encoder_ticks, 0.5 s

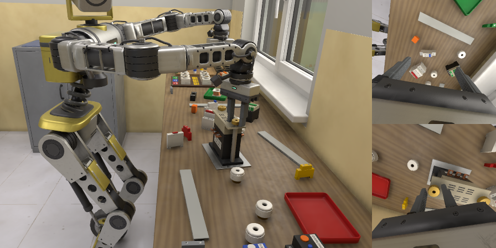R joints 94 32 -91 66 93 -92 -12, 563 -221 161, 1 0 -100, -72 70 0, 37. L joints 104 44 -94 83 99 -97 -33, 505 249 225, 0 0 -100, 95 31 0, 110. Torso joints 366. Base. Camera 480 -1080 502, -8 92 -39, 99 10 3
3118,2416,1009,2800,3102,1004,1909,37,3231,2546,983,2988,3177,939,1677,110,366,0,0,2048

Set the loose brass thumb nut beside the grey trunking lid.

3133,2412,981,2795,3121,1012,2615,37,3231,2546,984,2988,3177,938,1677,110,365,0,0,2048
